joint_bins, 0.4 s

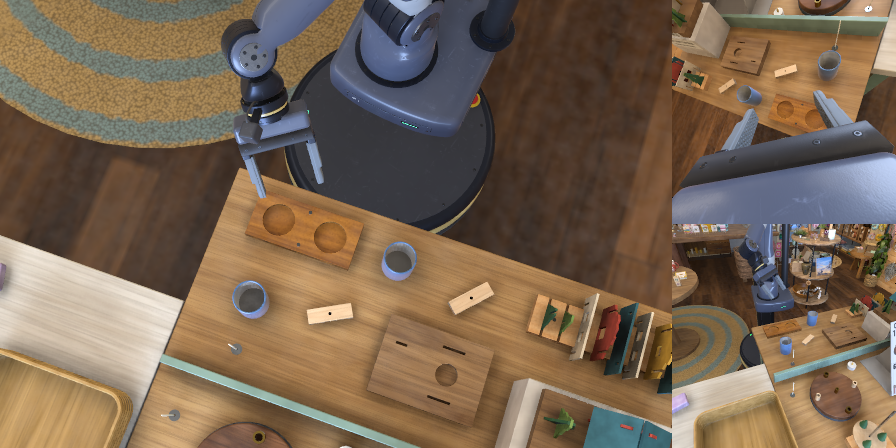R joints 24 5 103 46 63 101, 455 -17 230, 48 48 -73, 63 -77 -10, 82. Torso joints 458. Base. Camera 739 207 1374, -22 -11 -97, -44 90 0

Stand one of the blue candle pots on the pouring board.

102 169 120 117 55 156 190 128 128 128 128
